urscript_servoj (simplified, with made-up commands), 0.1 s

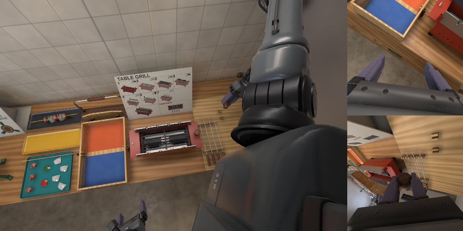R joints -44 102 -73 104 51 26 -19, 47 -490 202, 34 51 -79, -80 -29 -53, 30. L joints -33 15 0 128 -51 -52 -153, 295 148 181, 40 -37 -84, -61 -79 6, 94. Torso joints 785. Base. Head -69 69. Camera 180 -52 932, 13 -34 -93, -93 -36 0
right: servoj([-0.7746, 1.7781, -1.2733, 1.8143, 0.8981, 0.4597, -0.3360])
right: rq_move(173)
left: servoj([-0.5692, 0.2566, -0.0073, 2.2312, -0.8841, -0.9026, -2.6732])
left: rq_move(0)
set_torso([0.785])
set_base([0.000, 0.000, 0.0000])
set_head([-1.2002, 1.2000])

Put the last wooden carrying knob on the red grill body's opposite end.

right: servoj([-0.7552, 1.8112, -1.2096, 1.9392, 0.8454, 0.3732, -0.5228])
right: rq_move(255)
